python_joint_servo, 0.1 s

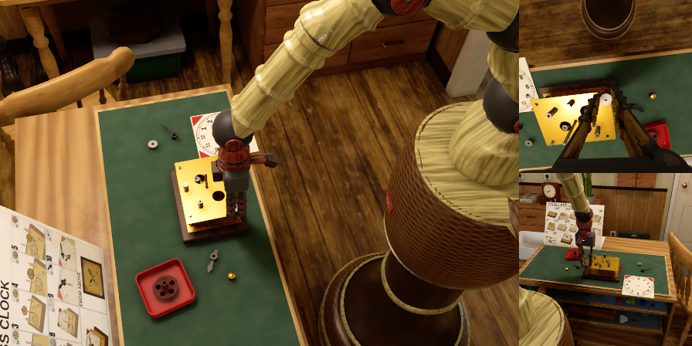R joints -4 22 38 89 0 31 -5, 580 41 107, 0 0 -100, -16 99 0, 23. Torso joints 385. Base. Camera 556 718 1220, -3 -57 -82, -100 1 3
arm.servo_j([-0.072, 0.381, 0.668, 1.550, 0.002, 0.541, -0.093])
arm.gripper.move(0.023)
torso.move(0.385)
base.move(0.000, 0.000, 0.000)

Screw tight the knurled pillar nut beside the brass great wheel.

arm.servo_j([-0.073, 0.385, 0.666, 1.548, 0.002, 0.542, 0.439])
arm.gripper.move(0.013)
